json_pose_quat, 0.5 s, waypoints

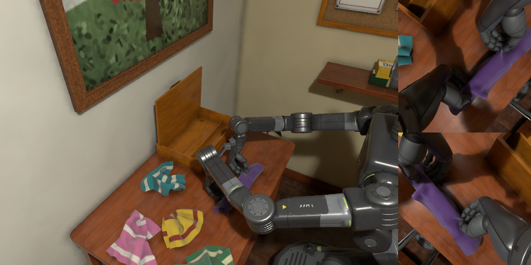R 486 -10 32, -72 8 -69, 69 22 -69, 3, tips 17 40 121, 21 59 124, 4 58 124, -13 60 121, -27 61 110. L 504 140 35, -72 8 -69, -63 36 69, 20, tips 16 -28 123, 21 -65 125, 4 -60 125, -13 -62 121, -28 -62 109. Camera 237 894 982, 37 -69 -62, -88 -47 0
{"right": {"position": [0.486, -0.010, 0.032], "rotation": [0.329, -0.585, -0.708, 0.218], "gripper": 0.003, "thumb": [0.017, 0.040, 0.121], "index": [0.021, 0.059, 0.124], "middle": [0.004, 0.058, 0.124], "ring": [-0.013, 0.060, 0.121], "little": [-0.027, 0.061, 0.110]}, "left": {"position": [0.504, 0.140, 0.035], "rotation": [0.303, 0.508, -0.766, -0.252], "gripper": 0.020, "thumb": [0.016, -0.028, 0.123], "index": [0.021, -0.065, 0.125], "middle": [0.004, -0.060, 0.125], "ring": [-0.013, -0.062, 0.121], "little": [-0.028, -0.062, 0.109]}}

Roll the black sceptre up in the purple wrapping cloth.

{"right": {"position": [0.487, -0.010, 0.033], "rotation": [0.327, -0.586, -0.709, 0.216], "gripper": 0.002, "thumb": [0.016, 0.040, 0.122], "index": [0.021, 0.057, 0.124], "middle": [0.004, 0.057, 0.124], "little": [-0.028, 0.057, 0.110]}, "left": {"position": [0.503, 0.141, 0.033], "rotation": [0.302, 0.508, -0.766, -0.251], "gripper": 0.005, "thumb": [0.016, -0.034, 0.122], "index": [0.021, -0.064, 0.125], "middle": [0.004, -0.059, 0.125], "ring": [-0.013, -0.063, 0.121], "little": [-0.028, -0.060, 0.109]}}
